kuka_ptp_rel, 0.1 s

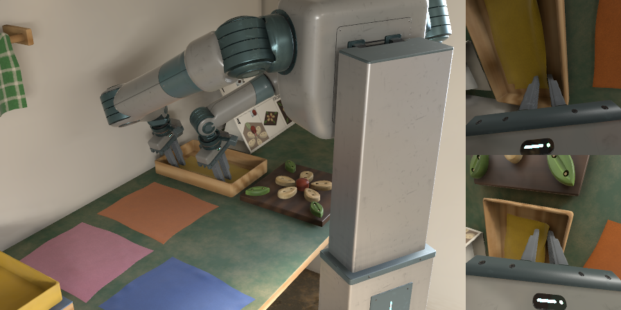R joints 65 -11 -111 66 60 -85 58, 553 92 28, 19 -32 -93, -46 80 -37, 22. L joints 58 31 -83 64 -99 50 -120, 723 192 28, 19 -33 -93, -47 80 -38, 22. Torso joints 882. Base. Camera -957 734 890, 83 -37 -43, -42 -91 -2

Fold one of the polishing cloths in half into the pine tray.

R: PTP_REL {A1 0.07, A2 -0.08, A3 0.08, A4 0.02, A5 0.06, A6 -0.12, A7 0.02}
L: PTP_REL {A1 0.06, A2 0.30, A3 0.00, A4 0.42, A5 -0.03, A6 0.08, A7 0.14}
